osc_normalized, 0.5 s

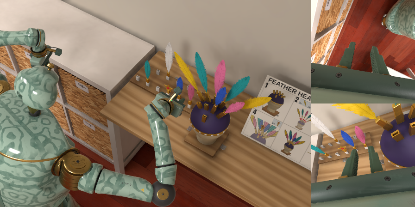R 639 -263 251, 81 20 -55, 19 -98 -8, 23. L 377 316 164, 0 0 -100, -88 -47 0, 34. Base. Camera -151 -930 1546, 43 44 -79, 71 -70 0

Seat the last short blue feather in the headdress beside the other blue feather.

[0.121, 0.389, -0.594, -0.096, -0.013, -0.006, 0.58, 0.000, 0.000, 0.000, 0.000, 0.000, 0.000, 0.39, 0.000, 0.000, 0.000]
